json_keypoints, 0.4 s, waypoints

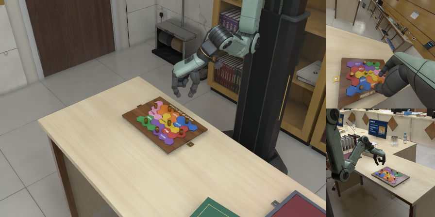R 481 43 150, 0 0 -100, 76 -65 0, 13, tips 20 33 149, 21 79 150, 8 52 89, -14 48 79. Camera 1252 882 940, -49 -62 -60, -78 63 -1
{"arm": {"points": [480.6, 42.4, 270.1, 468.2, 53.6, 150.1, 493.7, 32.0, 150.2], "thumb": [19.6, 33.2, 148.7], "index": [20.7, 79.4, 150.3], "middle": [8.2, 52.1, 89.3], "ring": [-13.6, 48.1, 79.5]}}

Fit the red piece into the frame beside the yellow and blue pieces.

{"arm": {"points": [476.2, 37.9, 272.9, 462.6, 47.7, 152.9, 489.3, 27.4, 152.9], "thumb": [19.5, 33.7, 148.8], "index": [20.6, 78.6, 150.2], "middle": [7.4, 52.5, 88.9], "ring": [-13.6, 48.1, 79.6]}}
